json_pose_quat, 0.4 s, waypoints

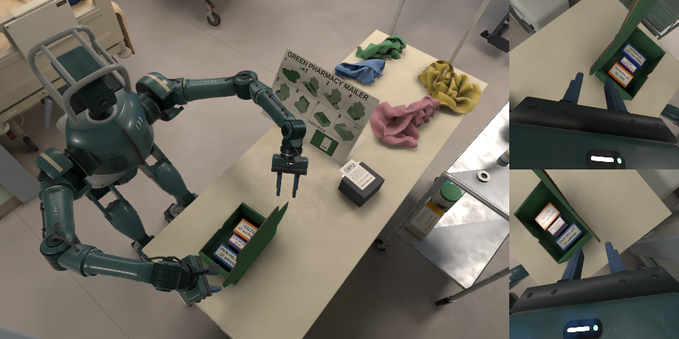R 638 -162 199, 23 41 -88, 86 -51 -1, 40. L 633 197 192, 33 -55 -76, -86 -51 0, 40. Base. Camera 903 -315 1248, -33 42 -85, 79 62 0
{"right": {"position": [0.638, -0.162, 0.199], "rotation": [0.125, -0.842, -0.481, -0.210], "gripper": 0.040}, "left": {"position": [0.633, 0.197, 0.192], "rotation": [0.170, 0.817, -0.463, 0.299], "gripper": 0.040}, "base": [0.000, 0.000, 0.000]}

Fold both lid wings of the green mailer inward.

{"right": {"position": [0.654, -0.147, 0.173], "rotation": [0.132, -0.840, -0.486, -0.201]}, "left": {"position": [0.645, 0.179, 0.170], "rotation": [0.175, 0.824, -0.457, 0.286]}}
